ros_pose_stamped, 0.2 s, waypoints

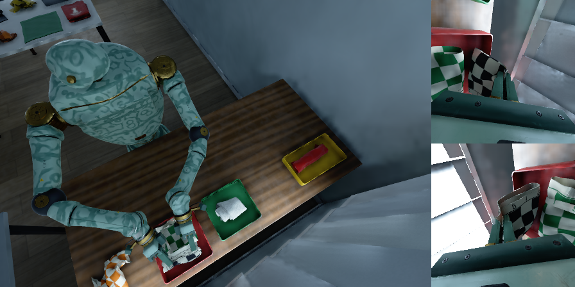R 752 -91 136, 82 17 -54, -55 0 -84, 4. L 753 13 138, 83 -18 -54, 54 0 84, 4. Base. Camera 757 117 1005, -37 21 -91, 50 87 0
right_pose: {position: {x: 0.7516, y: -0.0914, z: 0.1363}, orientation: {x: -0.648, y: 0.591, z: -0.281, w: 0.389}}
right_gripper: {position: 0.0042}
left_pose: {position: {x: 0.7530, y: 0.0126, z: 0.1382}, orientation: {x: 0.648, y: 0.590, z: 0.279, w: 0.393}}
left_gripper: {position: 0.0037}
base: {forward: 0.0000, left: 0.0000, turn_left: 0.000}

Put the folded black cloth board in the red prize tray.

right_pose: {position: {x: 0.7477, y: -0.0928, z: 0.1208}, orientation: {x: -0.654, y: 0.598, z: -0.269, w: 0.376}}
right_gripper: {position: 0.0000}
left_pose: {position: {x: 0.7501, y: 0.0138, z: 0.1237}, orientation: {x: 0.649, y: 0.598, z: 0.272, w: 0.383}}
left_gripper: {position: 0.0000}
base: {forward: 0.0000, left: 0.0001, turn_left: 0.000}
